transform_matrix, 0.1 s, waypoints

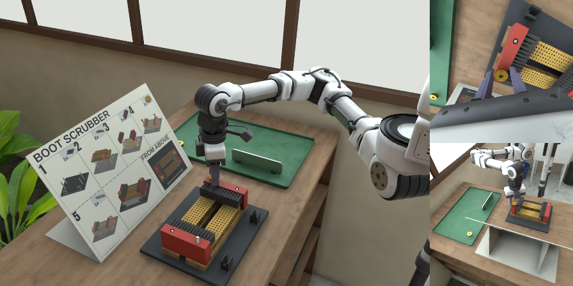R 657 97 104, 0 0 -100, -66 75 0, 36. Base. Camera 203 733 729, 48 -68 -55, -82 -57 -2
matrix: -0.754 -0.657 -0.003 0.657 -0.657 0.754 -0.002 0.097 0.004 0.000 -1.000 0.104; gripper: 0.036
base: 0.000 0.000 0.000

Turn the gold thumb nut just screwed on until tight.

matrix: -0.759 -0.651 -0.001 0.657 -0.651 0.759 -0.003 0.097 0.003 -0.002 -1.000 0.104; gripper: 0.000
